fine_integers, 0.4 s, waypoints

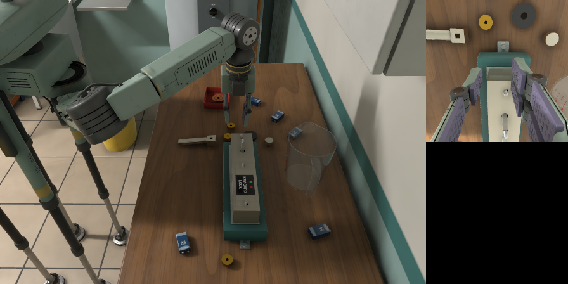R 713 -31 137, 0 -1 -100, 100 9 0, 36. Base. Camera 730 -742 702, -9 73 -68, 99 10 -2
71310,-3082,13733,21199,23110,-29,3560,0,0,0

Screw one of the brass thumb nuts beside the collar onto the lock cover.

69359,7663,5802,21224,23149,53,3559,1,0,0
